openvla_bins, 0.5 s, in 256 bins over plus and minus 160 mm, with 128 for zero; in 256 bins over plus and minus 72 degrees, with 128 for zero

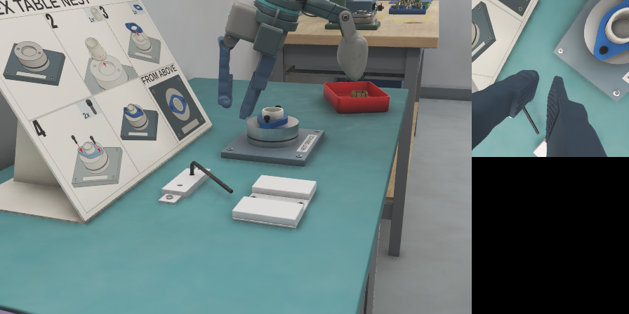R 9 -75 776, -31 84 44, 95 30 9, 16. Camera 297, -2 -94 -35

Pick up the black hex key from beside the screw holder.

109 138 108 146 85 81 45
